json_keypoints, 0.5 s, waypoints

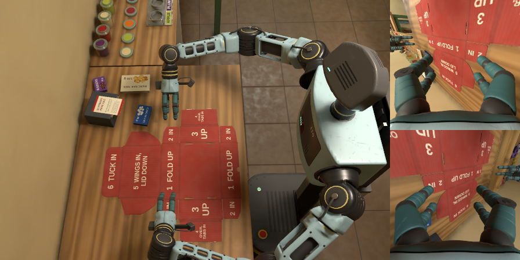R 561 -181 986, 0 71 -71, -1 71 71, 76, tips 19 -46 131, 19 46 131, -19 46 131, -19 -45 131. L 560 186 989, 0 -70 -71, 1 71 -70, 78, tips 18 47 131, 19 -47 131, -19 -47 132, -19 47 131. Base. Camera 439 514 2184, 2 -46 -89, -100 0 -3
{"right": {"points": [561.1, -266.4, 1071.2, 561.3, -215.4, 952.4, 560.2, -147.5, 1020.4], "thumb": [18.6, -46.2, 131.0], "index": [18.6, 46.0, 131.0], "middle": [-18.6, 46.0, 131.0], "ring": [-18.6, -45.4, 130.9]}, "left": {"points": [559.2, 270.1, 1074.0, 560.0, 220.6, 954.3, 559.1, 151.0, 1023.0], "thumb": [18.5, 46.9, 130.9], "index": [18.6, -47.2, 131.4], "middle": [-18.6, -47.2, 131.5], "ring": [-18.6, 47.0, 131.3]}, "base": [0.0, 0.0, 0.000]}

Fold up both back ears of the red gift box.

{"right": {"points": [564.2, -261.0, 1022.7, 564.6, -211.0, 903.0, 563.5, -141.4, 972.5], "thumb": [18.6, -46.6, 130.8], "index": [18.6, 47.5, 130.8], "middle": [-18.6, 47.5, 130.8], "ring": [-18.6, -47.0, 130.7]}, "left": {"points": [561.6, 261.7, 1025.4, 561.8, 212.7, 905.4, 561.3, 142.7, 974.0], "index": [18.6, -47.2, 131.5], "middle": [-18.6, -47.2, 131.6], "ring": [-18.6, 47.3, 131.5]}, "base": [0.0, -0.2, 0.000]}
